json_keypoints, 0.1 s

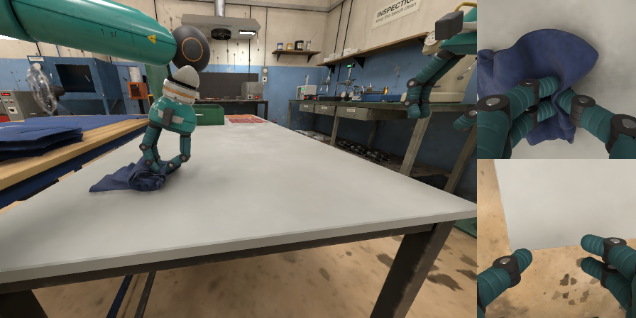R 480 -339 146, 18 1 -98, 97 18 18, 44, tips 0 -31 146, 12 30 146, -12 30 147. L 535 168 30, 0 35 -94, 1 -94 -35, 0, tips 0 9 145, 12 -5 147, -12 -6 146. Base. Head 0 20. Camera 186 0 173, 94 0 -34, 0 -100 0
{"right": {"points": [458.5, -339.5, 263.6, 449.1, -344.5, 139.8, 510.9, -333.2, 151.2], "thumb": [0.0, -31.0, 145.6], "index": [11.5, 29.8, 146.5], "middle": [-11.5, 30.1, 146.8]}, "left": {"points": [535.9, 126.5, 142.4, 535.6, 159.1, 26.4, 535.3, 177.8, 33.4], "thumb": [0.0, 9.1, 144.7], "index": [11.5, -5.2, 147.1], "middle": [-11.5, -5.9, 146.1]}, "base": [0.0, 0.0, 0.000], "head": [0.000, 0.348]}

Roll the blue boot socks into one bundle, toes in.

{"right": {"points": [458.6, -339.3, 263.6, 449.0, -344.4, 139.8, 511.2, -333.0, 151.2], "thumb": [0.0, -31.3, 145.5], "index": [11.5, 30.3, 146.4], "middle": [-11.5, 30.2, 146.7]}, "left": {"points": [536.2, 140.6, 152.3, 535.6, 162.9, 34.0, 535.2, 182.2, 39.3], "thumb": [0.0, -19.0, 127.4], "index": [11.5, 19.6, 132.6], "middle": [-11.5, 16.1, 134.1]}, "base": [0.1, -0.2, 0.000], "head": [0.002, 0.349]}
